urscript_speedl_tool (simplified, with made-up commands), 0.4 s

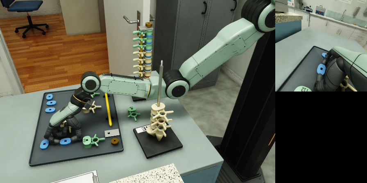R -278 682 566, 7 94 -34, -98 1 -19, 23, tips 22 27 129, 22 85 130, 8 52 86, -13 49 76. Base. Camera 686, 0 60 80, 100 0 0

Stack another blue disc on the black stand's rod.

speedl(in_tool([0.021, -0.001, -0.056, 0.00, 0.00, 0.00]), a=5)
rq_move(212)
set_thumb([0.000, 0.005, -0.002])
set_index([0.000, 0.001, 0.002])
set_middle([0.000, 0.000, -0.008])
set_ring([0.000, 0.003, -0.007])
set_base([0.000, 0.000, 0.000])
